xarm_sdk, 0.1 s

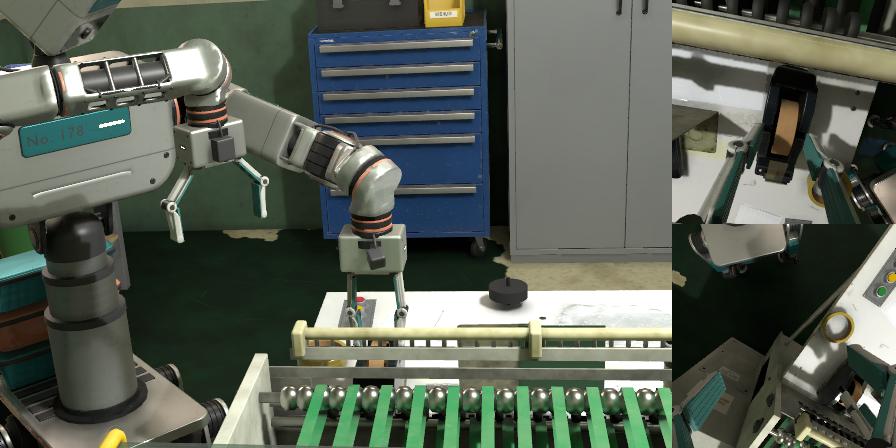R 488 84 287, 0 0 -100, 0 100 0, 144. L 711 225 123, 0 0 -100, -73 -68 0, 54. Camera 1857 -650 837, -77 54 -34, 60 80 -7
right.set_servo_cartesian([487.8, 83.6, 286.9, 180.0, -0.1, -180.0])
right.set_gripper_position(849)
left.set_servo_cartesian([711.0, 225.1, 123.2, 180.0, -0.3, -47.1])
left.set_gripper_position(317)

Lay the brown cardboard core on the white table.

right.set_servo_cartesian([487.9, 83.4, 286.7, 180.0, -0.1, -180.0])
right.set_gripper_position(850)
left.set_servo_cartesian([710.9, 225.2, 115.9, 180.0, -0.4, -47.1])
